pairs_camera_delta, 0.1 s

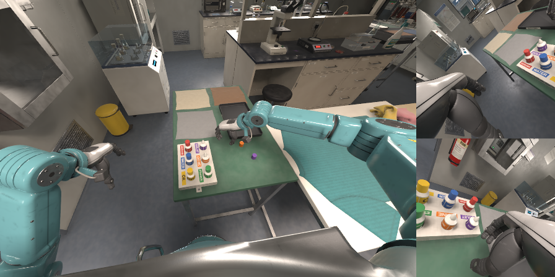R 80 7 643, 0 64 77, -82 -44 37, 44, tips 15 17 124, 21 77 126, 4 76 126. L -298 96 451, 0 64 77, 14 76 -64, 96, tips 15 12 123, 21 -106 124, 4 -106 125. Base. Head -8 50. Camera 1427, 0 -64 -77

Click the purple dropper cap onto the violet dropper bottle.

R: position x=+40 y=+5 z=+0 rotation rx=-0.2 ry=+0.1 rz=-0.1 grip=+1 thumb thumb_x=+0 thumb_y=-1 thumb_z=+0 index index_x=+0 index_y=-1 index_z=+0 middle middle_x=+0 middle_y=+0 middle_z=+0 | L: position x=+0 y=+0 z=+0 | head pan=-0.1 tilt=+0.0
